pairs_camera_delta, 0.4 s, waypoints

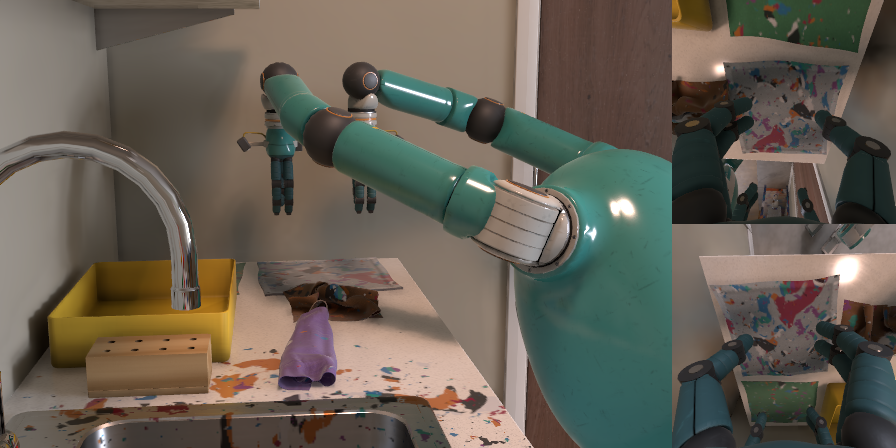R 50 -45 1638, 1 98 18, 12 18 -98, 69, tips 0 -44 146, 12 43 147, -12 43 147. L -107 -41 1622, 0 98 19, -12 -19 98, 69, tips 0 44 145, 12 -42 146, -12 -42 147. Base. Camera 412, -1 -98 -18

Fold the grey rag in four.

R: position x=+9 y=+128 z=+39 rotation rx=-0.8 ry=-2.7 rz=-1.0 grip=+1 thumb thumb_x=+0 thumb_y=+0 thumb_z=+0 middle middle_x=+0 middle_y=+0 middle_z=+0 | L: position x=+5 y=+130 z=+30 rotation rx=-0.6 ry=-2.4 rz=-0.9 thumb thumb_x=+0 thumb_y=+0 thumb_z=+0 index index_x=+0 index_y=+0 index_z=+0 middle middle_x=+0 middle_y=+0 middle_z=+0 | base forward=+0 left=+0 turn_left=+0.0
